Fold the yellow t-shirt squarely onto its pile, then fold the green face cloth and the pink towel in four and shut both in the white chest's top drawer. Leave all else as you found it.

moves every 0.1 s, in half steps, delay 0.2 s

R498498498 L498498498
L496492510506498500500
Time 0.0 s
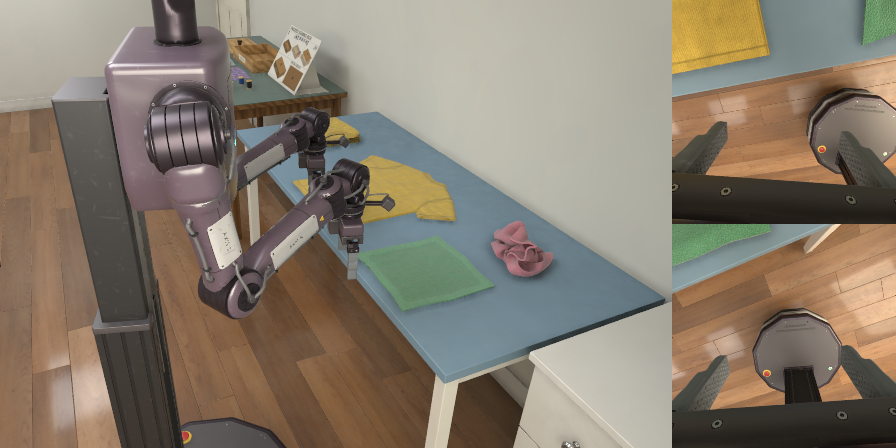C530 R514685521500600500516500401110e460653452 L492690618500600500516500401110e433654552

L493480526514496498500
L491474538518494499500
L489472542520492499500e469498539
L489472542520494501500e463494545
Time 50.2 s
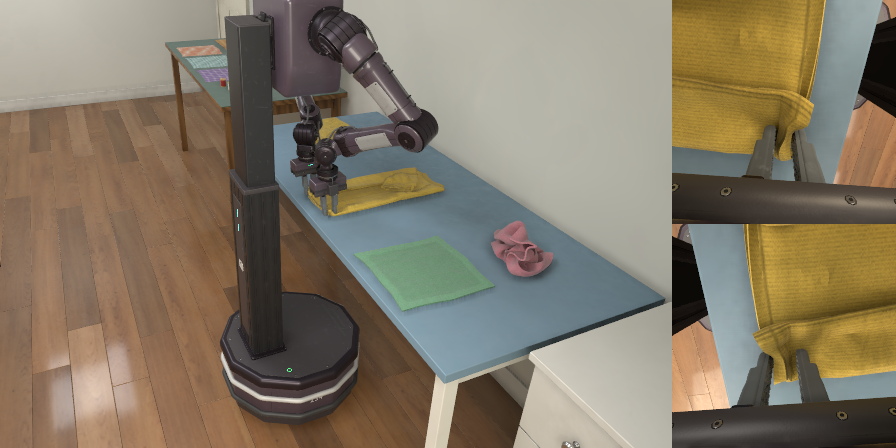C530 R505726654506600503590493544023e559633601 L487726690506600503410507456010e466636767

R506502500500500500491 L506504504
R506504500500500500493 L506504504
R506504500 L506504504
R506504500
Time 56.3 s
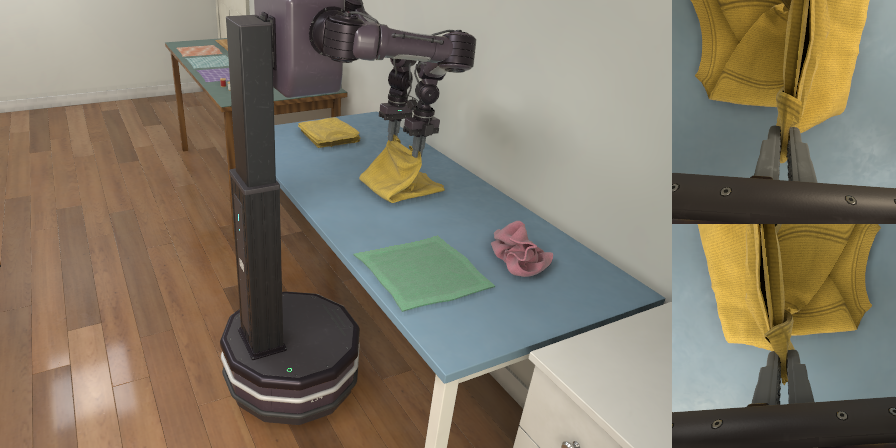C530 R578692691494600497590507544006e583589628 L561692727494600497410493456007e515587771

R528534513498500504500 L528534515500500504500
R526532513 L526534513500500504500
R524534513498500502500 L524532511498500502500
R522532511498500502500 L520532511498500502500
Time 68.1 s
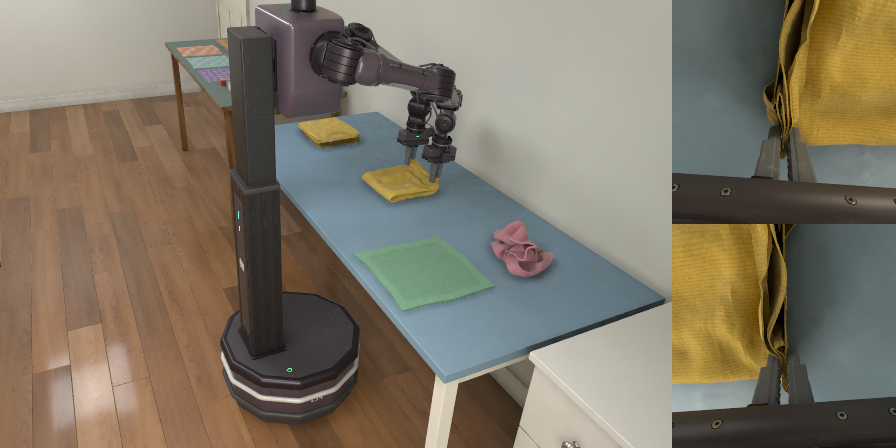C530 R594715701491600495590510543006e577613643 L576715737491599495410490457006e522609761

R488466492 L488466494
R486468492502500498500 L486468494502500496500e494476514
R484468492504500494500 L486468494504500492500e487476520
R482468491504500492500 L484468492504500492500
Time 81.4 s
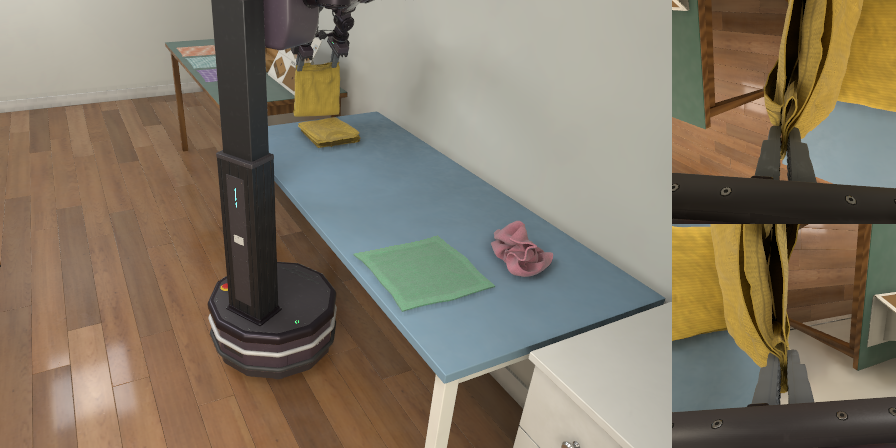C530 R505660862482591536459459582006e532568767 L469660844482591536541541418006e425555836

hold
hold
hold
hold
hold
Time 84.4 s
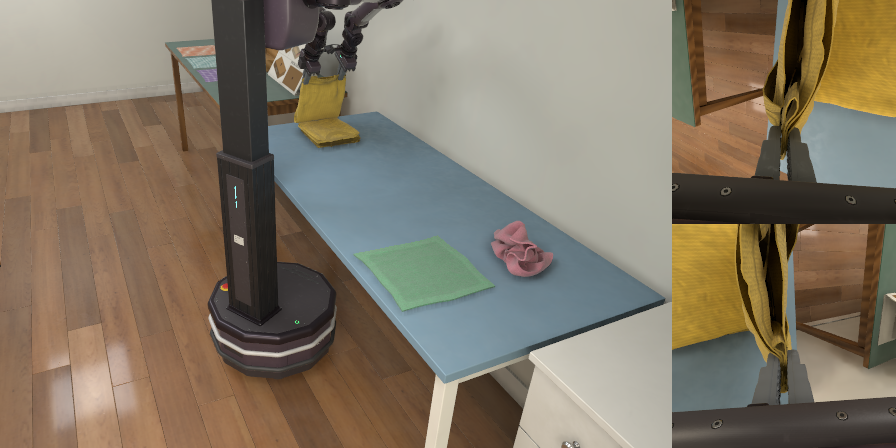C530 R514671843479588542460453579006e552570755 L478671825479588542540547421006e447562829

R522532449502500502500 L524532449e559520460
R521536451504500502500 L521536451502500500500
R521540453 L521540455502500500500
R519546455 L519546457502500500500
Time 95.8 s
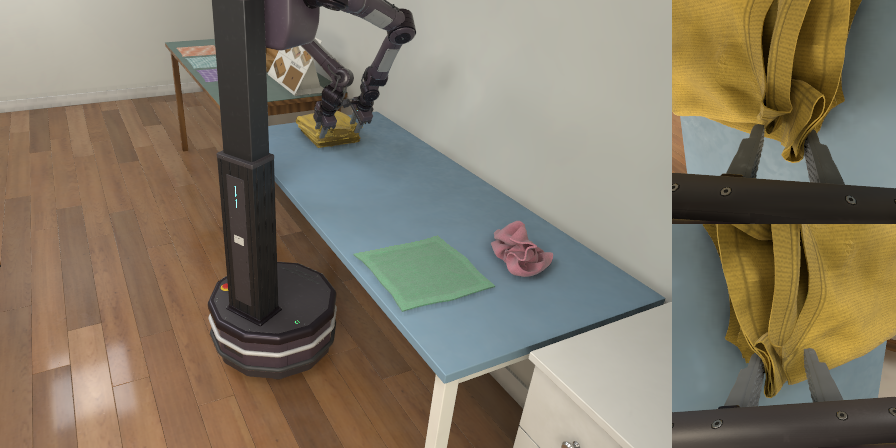C530 R529712815478587543461451578038e559594738 L493712797478587544539549422038e461604799

R502498490490500496500 L502500490490500494503
R504498486490500494500 L504498486490500496500
R504498484490500494503 L506498484490500496504
R507498482490500496500 L507500482490500496500
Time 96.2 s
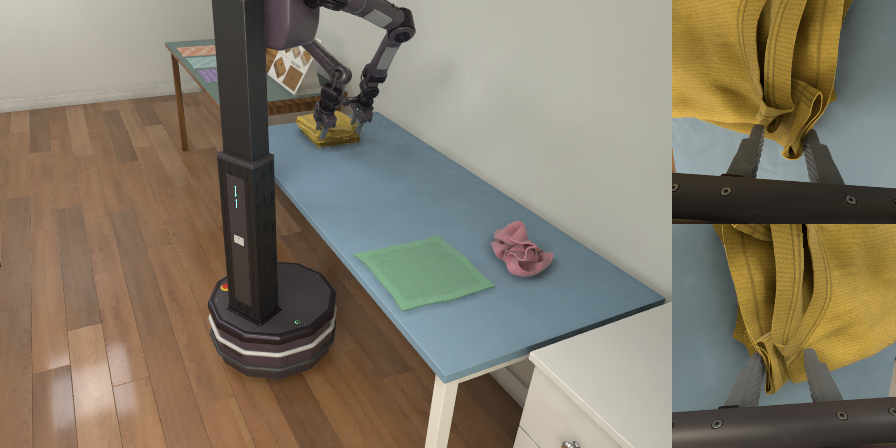C530 R529712814481590538460457581038e559592739 L493712796481590538540543419038e459603803

R507498482490500496504 L505500482490500496500
R507500482490500496500 L504498484490500494500
R507500482490500496500e498500500 L506498484490500494500
R506498484490500494500 L506500484492500496500
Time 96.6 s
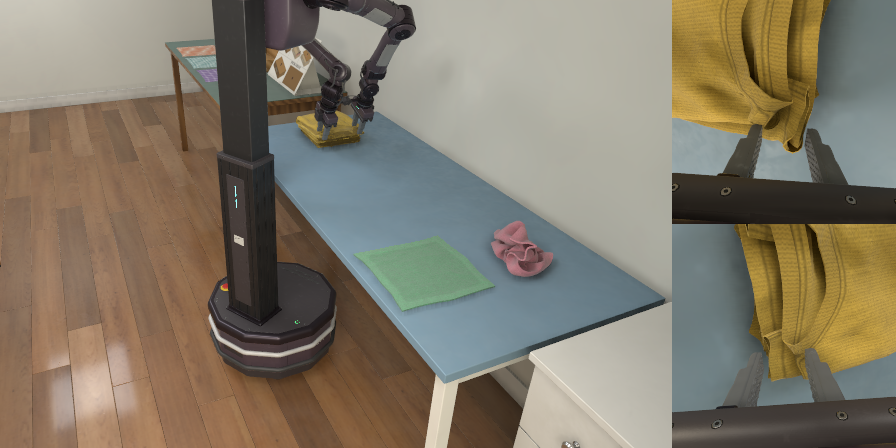C530 R531712810484594530458466584042e559591740 L495712792485594530542534416042e457603805

R505498482492500494500 L505500482492500496500
R504496484494500496500 L505498482492500496500
R504496484494500498500 L504494484494500498500
R504492486496500498500 L504492486496500498500
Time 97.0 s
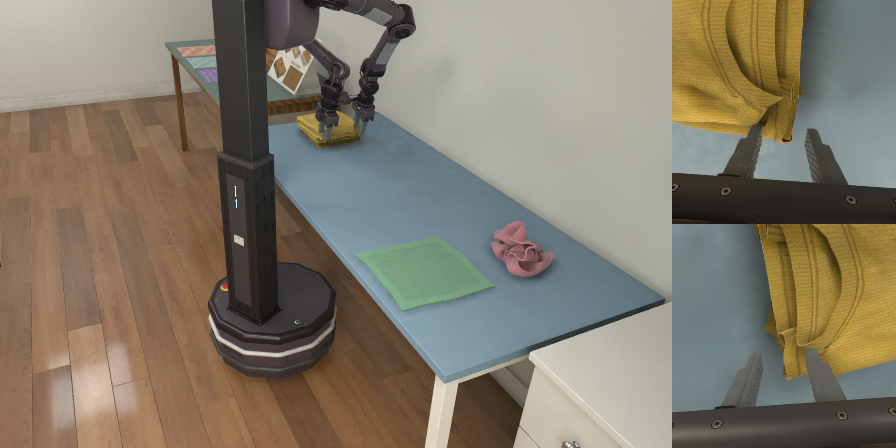C530 R533712806488596525457472586042e559590740 L497712789487596525543528414042e456603806

R504490486496500498505 L502490488496500498505
R502486490496500498500 L502488492496500498500
R500484494496500498508 L500486494496500498508
R500482496496500498500 L498482496
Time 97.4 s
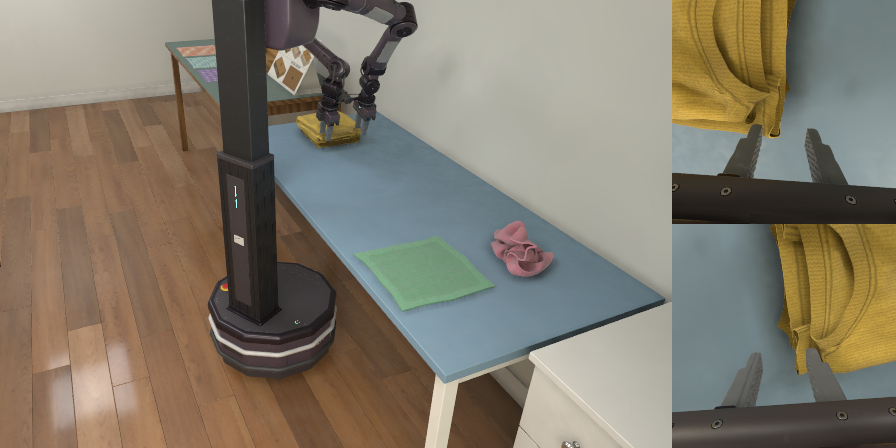C530 R534711804489597522457476587042e560588739 L498711786489597522543524413042e456602807

R498478496496500498503 L498478496498500498503
R498472496 L500474496496500498500
R500470496498500498503 L500470496496500498504e500482516
R500468496496500498500 L498468496
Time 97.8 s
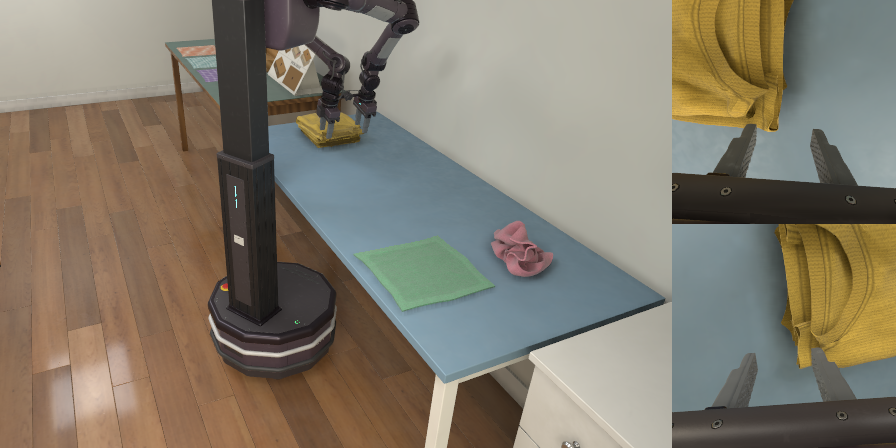C530 R535706803490598519456479587053e562585739 L499707785490598519543522413053e455600810

R498464498496500498504 L498464498498500498503
R498462498 L498462498496500498500
R498462498496500500500 L498462500
R496474498 L498476498498500500500
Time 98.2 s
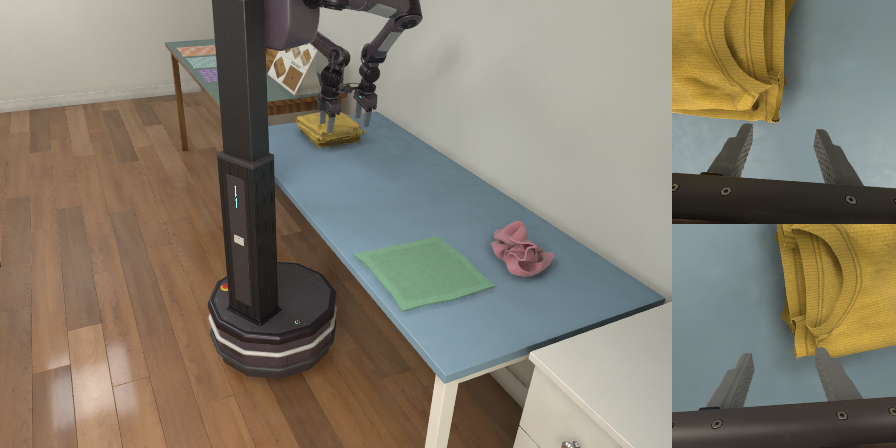C530 R535698802492598517456481588060e564580739 L499698784492598517544519412060e454596814

hold
hold
hold
hold
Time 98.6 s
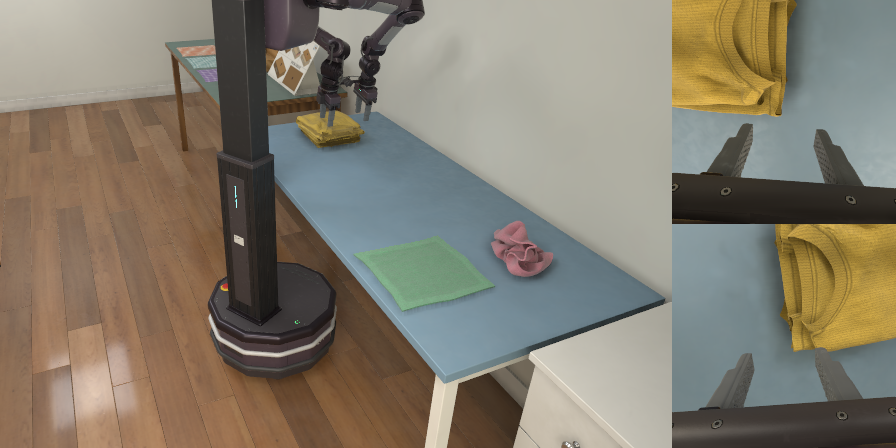C530 R535695802492598515456483588060e565579739 L499695784492598516544518412060e453595815

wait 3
R500498496500508498500 L496496514498508500500
R502496494498518500497 L493494528496518500497
R504494494496522500500 L493494532496522500500
R504492496496522500500 L493494532498522500500
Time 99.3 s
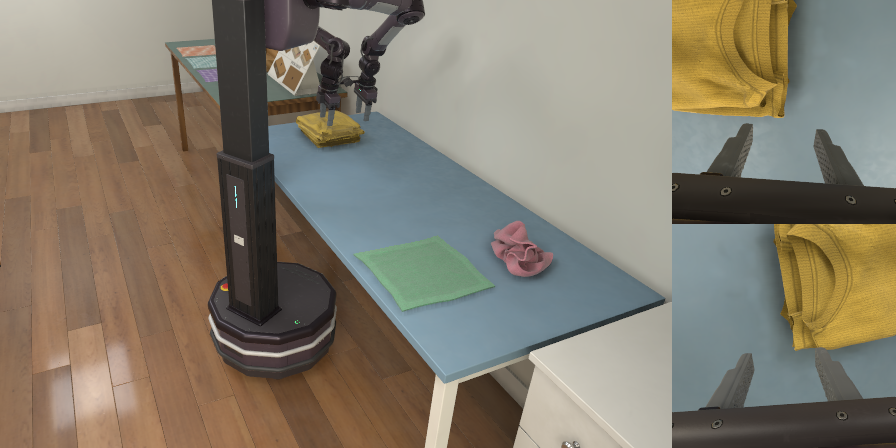C530 R536695801493599515464483592060e565579738 L499695788493599515536516408060e451594817

R504492494496522500500 L495492532498520500500
R504494492496522500497 L493492530496520500497
R504494492496520500500 L495494530496522500500
R504492494496520500500e498498506 L495494532496522500500e483478518
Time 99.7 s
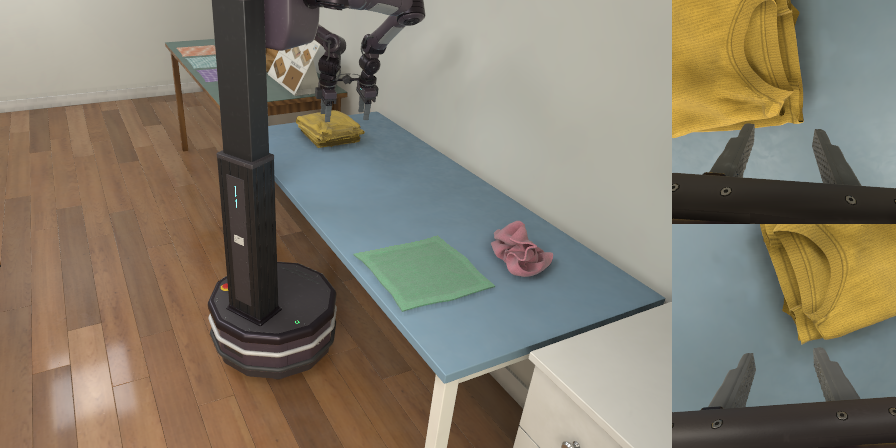C530 R537694800495599513480486597054e565580737 L498693796495599513520514403054e447590822

R504492494496522500500 L493494532496520500500e488476516
R504492496496522500500 L493492530496520500500
R506494494496520500500 L493494530496522500500
R504494494498520500496 L495494530498522500496
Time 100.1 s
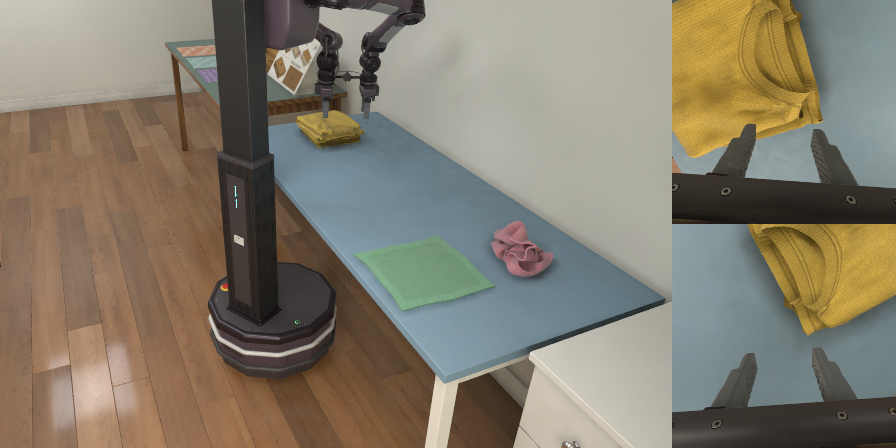C530 R538692800497599511494489599054e565579737 L497692802497599511506511401054e444586825

R504494494498522500500 L495494532498520500500
R504494492496520500495 L495492530496520500495
R504494494496520500500 L493494532496520500500
R504494494496522500500 L495494530496522500500
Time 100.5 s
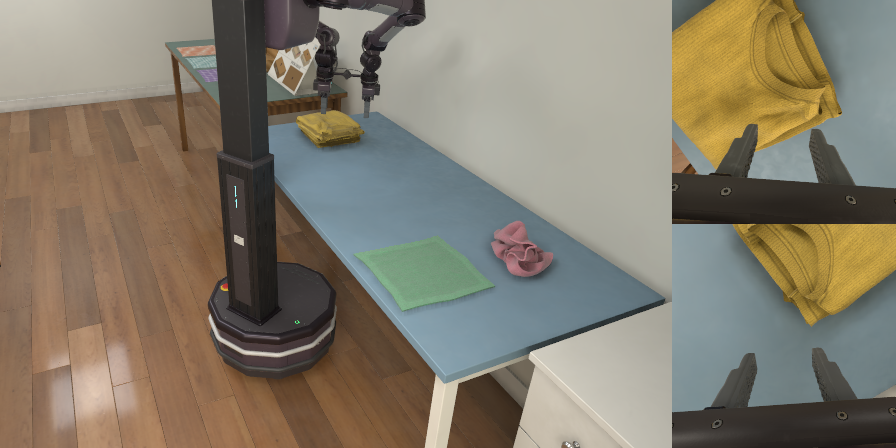C530 R540691798498600509512492599052e566580736 L496691810498600508488508401049e440582828

R504494494496522500500 L493494532498522500500
R504492492496520500497 L493494530496520500497
R506492492496520500500 L495492530496520500500
R506494494496522500500 L495492530498522500500
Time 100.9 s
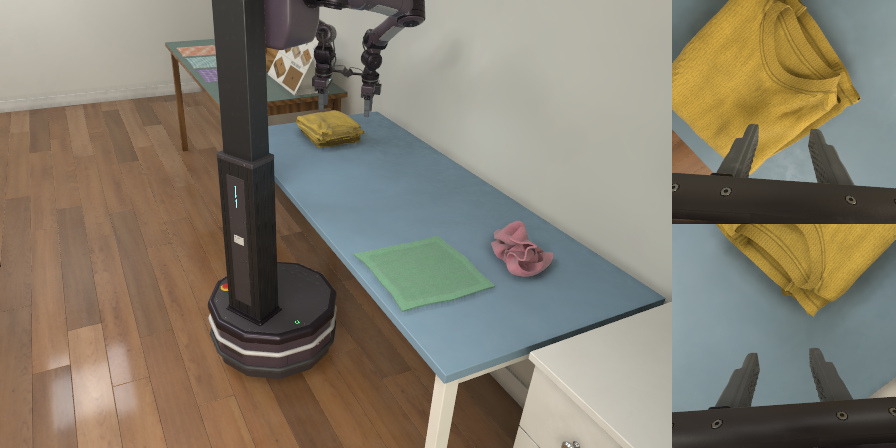C530 R541690798499600506526494596046e566580735 L495690816499600506473505404046e437579831

R504494494496522500500 L495494530498522500500
R504494492496520500497 L495494532496520500497
R504494494498520500500 L495492530496520500500
R504492494498522500500 L495494530496520500500
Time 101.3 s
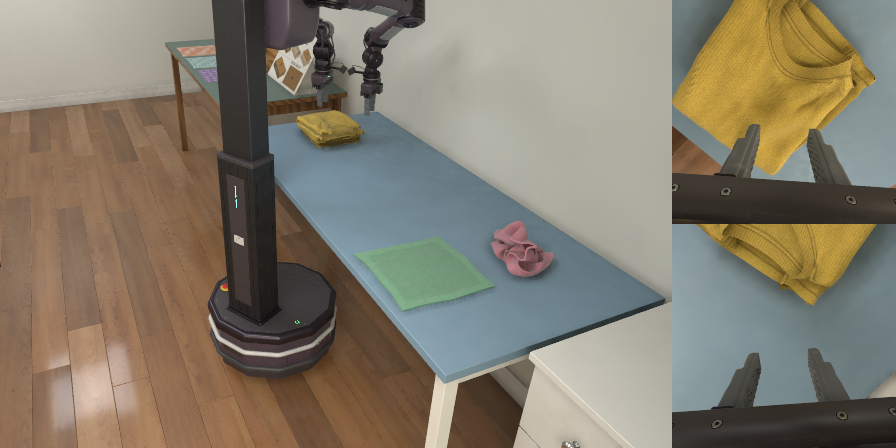C530 R543689796500600503544498590043e566581735 L495689824500600503456503410043e435576832

R504492492496522500500 L493494530496522500500
R504494492496520500500 L493494528498520500500
R502496496 L496494516500512500500e508490500
Re498496506
